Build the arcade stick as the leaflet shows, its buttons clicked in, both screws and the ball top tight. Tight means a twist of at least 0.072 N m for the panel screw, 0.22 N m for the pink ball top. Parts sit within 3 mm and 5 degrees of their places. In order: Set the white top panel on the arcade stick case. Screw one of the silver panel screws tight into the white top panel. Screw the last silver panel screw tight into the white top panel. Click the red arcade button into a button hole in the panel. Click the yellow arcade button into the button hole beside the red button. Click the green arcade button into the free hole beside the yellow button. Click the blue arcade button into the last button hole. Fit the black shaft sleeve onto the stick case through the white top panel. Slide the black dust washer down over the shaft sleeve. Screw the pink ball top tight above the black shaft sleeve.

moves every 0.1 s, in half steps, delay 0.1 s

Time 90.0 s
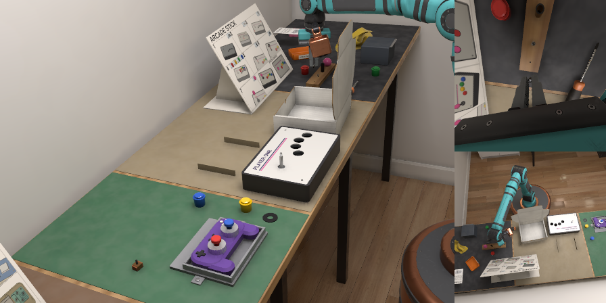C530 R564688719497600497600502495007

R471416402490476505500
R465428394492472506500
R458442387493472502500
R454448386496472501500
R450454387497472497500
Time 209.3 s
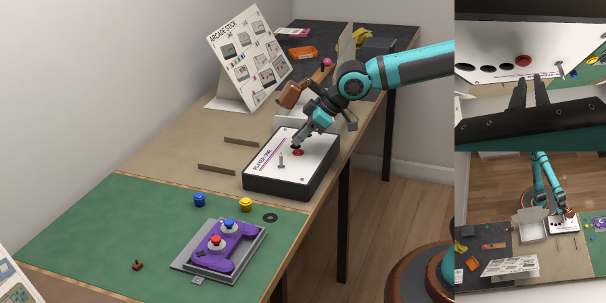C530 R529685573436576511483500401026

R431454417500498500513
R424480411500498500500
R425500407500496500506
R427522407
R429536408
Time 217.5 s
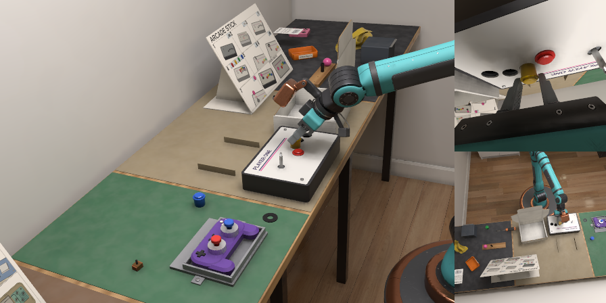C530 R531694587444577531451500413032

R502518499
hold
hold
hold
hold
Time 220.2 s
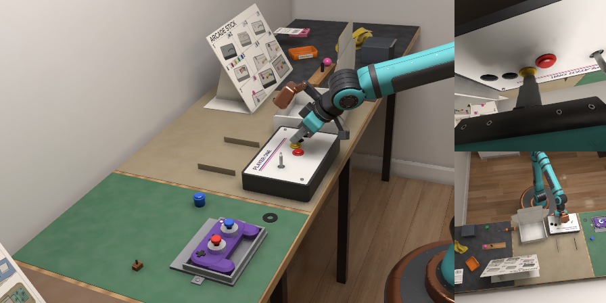C530 R531695587443576531451500413000

hold
hold
hold
R498508501
R502488501
R516458496501502498500
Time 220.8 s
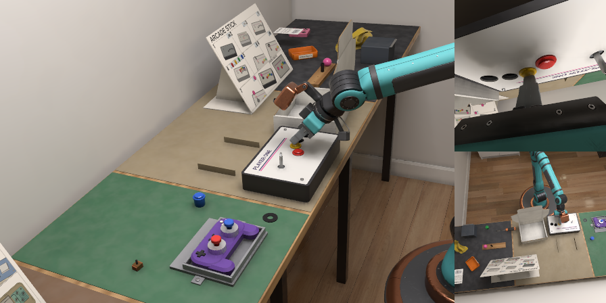C530 R531696587443576531451500413000

R534426491504504501510
R565408484505506506508
R591408483507508511513
R608418488507512512500
R616424497509514513514
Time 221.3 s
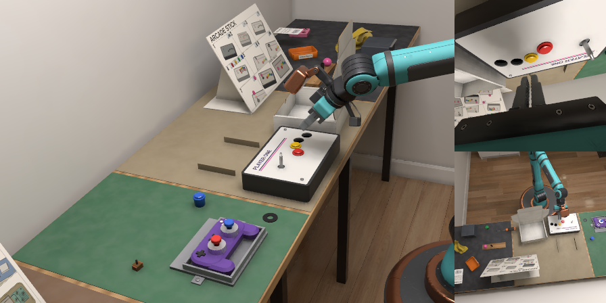C530 R543680585442573536448501415013

R616432509509516513500
R616436524508516515507
R610440545504516514500
R600446563502516513506
R581456572502516509500
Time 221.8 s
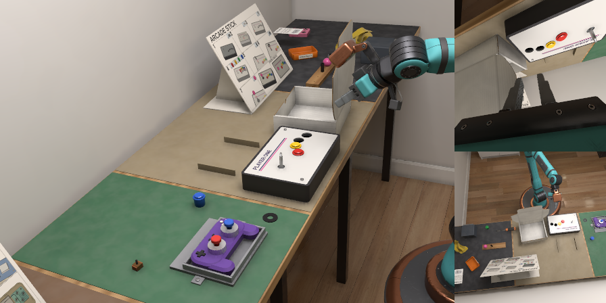C530 R569665590439564547438498422033

R564466573500514506500
R549474573498512506504
R543480573499512504500
R539484574499512504500
R536486575499510504504
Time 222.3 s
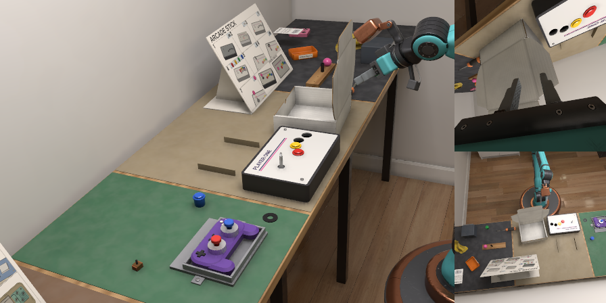C530 R583658606441562552431494428037

R533488579497510503500
R532492581498510501500
R531496584498512501503
R536500590496512501500
R539504595496512501500
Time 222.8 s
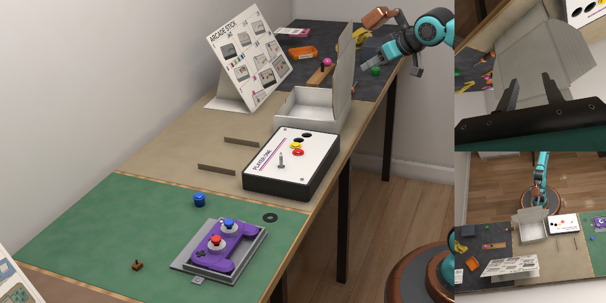C530 R591656623443562555426491434044

R542508604494514500500
R546512614494516500500
R549516623494516500504
R552522628494516498500
R551528630492518498500
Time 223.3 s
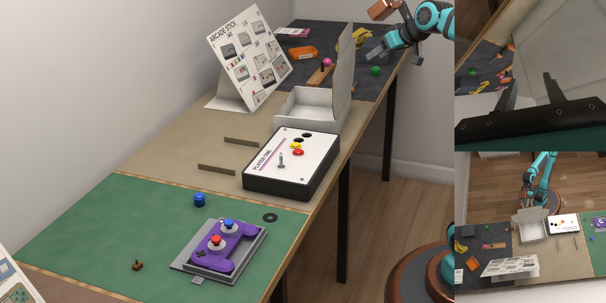C530 R601658647449564557419487442048

R551532630493518496500
R548536627493518496503
R546538626493518494500
R543540628493518494500
R541544629494518492500
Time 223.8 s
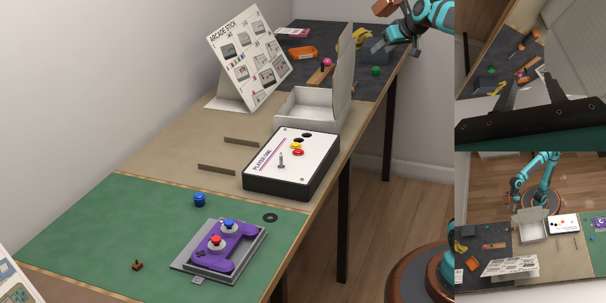C530 R612666675458569559412486454051

R537544628496518493500
R533546627497518491500
R531546626497518491503
R528550625497518489500
R524552622499516489500
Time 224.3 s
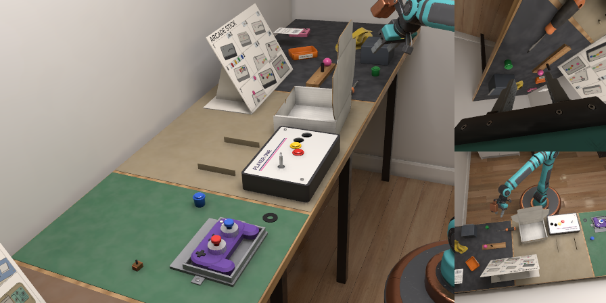C530 R620676704471574561406490467054

R520556621499516489500
R519560618499516489500
R515568611500516487500
R511570595501514490500
R506564564502508492500
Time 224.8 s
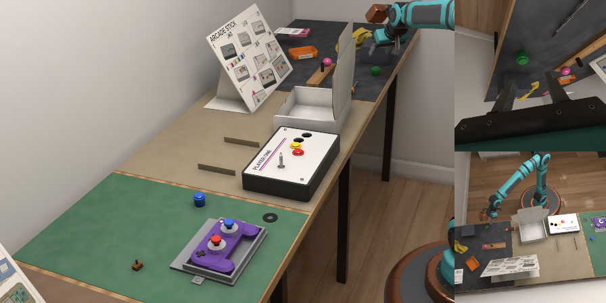C530 R625690731485577562402498479054

R503548532
R502526509
hold
hold
hold
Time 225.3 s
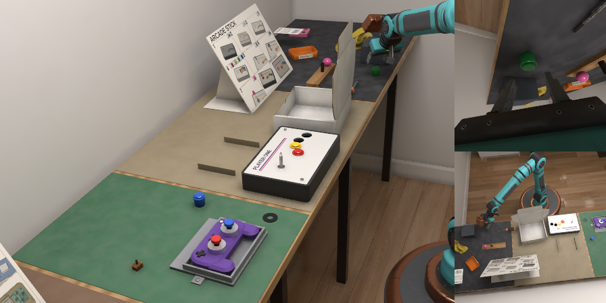C530 R625699738488577563402500482054

hold
hold
hold
R497496495
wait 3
R501500498
R500512500
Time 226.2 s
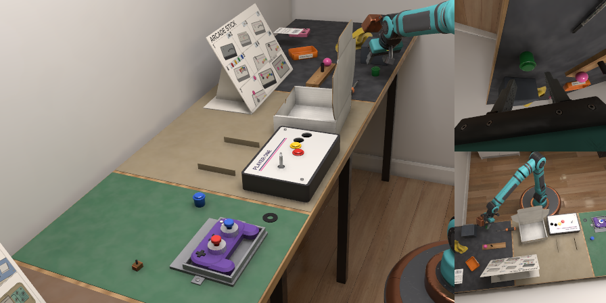C530 R625699737488577563402500482054

R499526502
R499536504
R499534504
R500522500500502500500
hold
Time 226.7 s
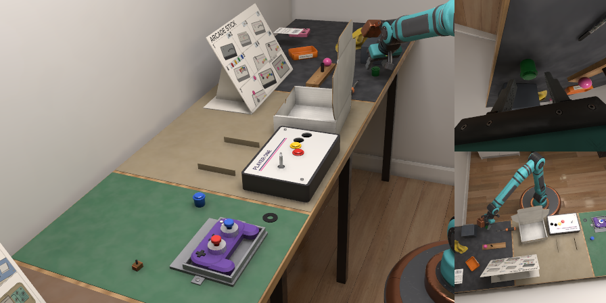C530 R625706738488577563402500482054

hold
R499496498500500500496
hold
R501498498
R501498498500500500496
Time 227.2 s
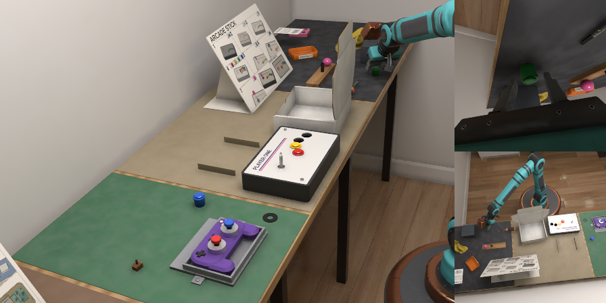C530 R625706738489577563402500482050

hold
R501496498500500500496
hold
R501496496500500500496
hold
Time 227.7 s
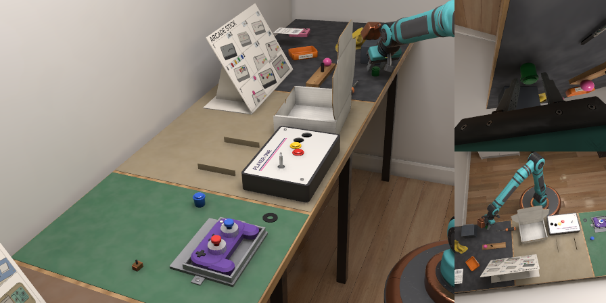C530 R625706738489577563402500482038

R499498498502500501496
hold
R501498498500500500496
R501496496
R501496496500500500496
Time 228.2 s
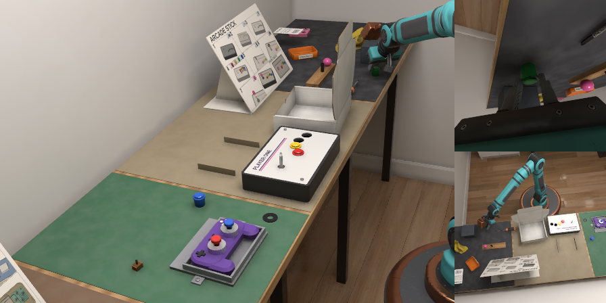C530 R625707738489577563402500482032

hold
hold
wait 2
R501480498
R499460498
R491428489496498499500
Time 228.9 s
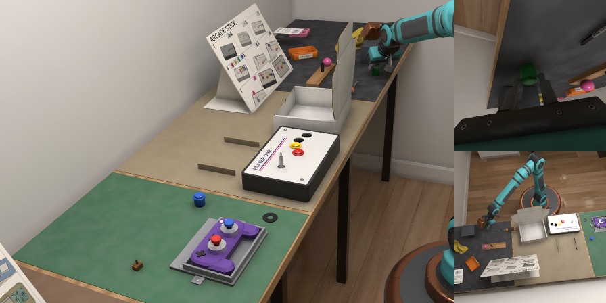C530 R625705738489577563402500482031

R482404478492496498500
R470386466487494496500
R461384455483494495500
R453388448478492496500
R446392442478492496500
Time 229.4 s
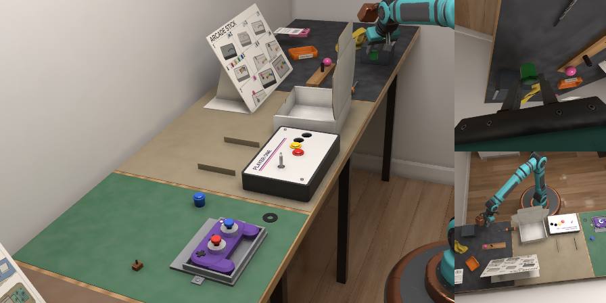C530 R619684732489582556402501479031

R444396435476492495500
R439402432476492495500
R436408427476492495500
R431412423478490498500
R430418419480490498500
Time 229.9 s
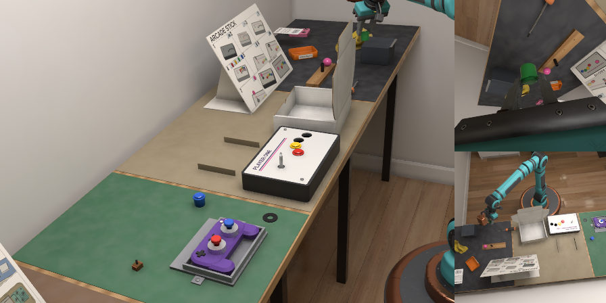C530 R606661718489591540404500473031

R427424416480492498500
R424432413482492497500
R420440410486492498500
R418448405490492499500
R419456401492494500500
